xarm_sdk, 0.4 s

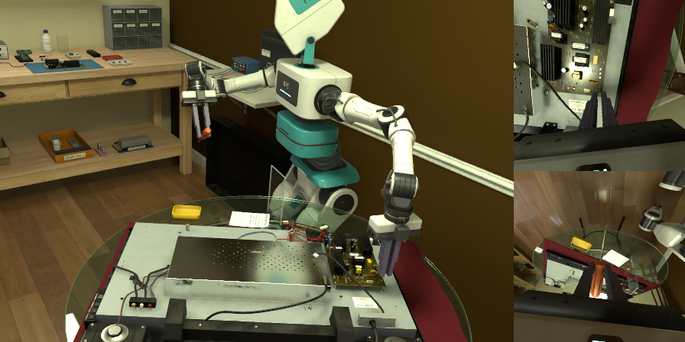R 481 21 249, 0 57 -82, -100 -1 0, 26. L 179 805 125, 0 0 -100, -100 8 0, 10. Base. Camera 923 1664 888, -34 -84 -42, -94 35 6
right.set_servo_cartesian([481.1, 21.4, 249.1, -180.0, 34.9, -89.5])
right.set_gripper_position(170)
left.set_servo_cartesian([179.3, 804.7, 124.6, -180.0, 0.0, -94.8])
left.set_gripper_position(66)
base.move(0.0, 0.0, 0.0)

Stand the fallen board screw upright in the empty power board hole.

right.set_servo_cartesian([481.1, 21.4, 249.3, -180.0, 35.0, -89.4])
right.set_gripper_position(0)
left.set_servo_cartesian([178.6, 803.4, 110.0, -180.4, 0.0, -96.4])
